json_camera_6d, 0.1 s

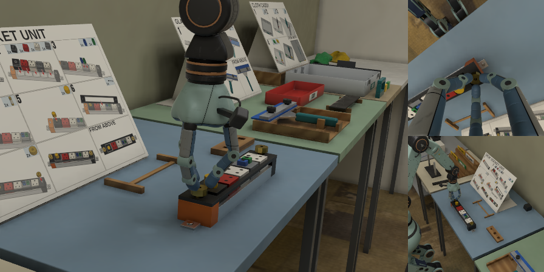R -7 64 803, -6 96 26, -100 -5 -4, 16, tips 0 -16 146, 14 8 147, -14 8 146. Base. Camera 1145, 6 -96 -26
{"arm": {"position": [-0.007, 0.064, 0.803], "rotation": [0.025, 0.264, -0.964, -0.998, -0.051, -0.040], "gripper": 0.016, "thumb": [0.000, -0.016, 0.146], "index": [0.014, 0.008, 0.147], "middle": [-0.014, 0.008, 0.146]}, "base": [0.000, 0.000, 0.000]}

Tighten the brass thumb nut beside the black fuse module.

{"arm": {"position": [-0.007, 0.064, 0.803], "rotation": [0.509, 0.254, -0.822, -0.859, 0.085, -0.505], "gripper": 0.016, "thumb": [0.000, -0.016, 0.146], "index": [0.014, 0.008, 0.147], "middle": [-0.014, 0.008, 0.146]}, "base": [0.000, 0.000, 0.000]}
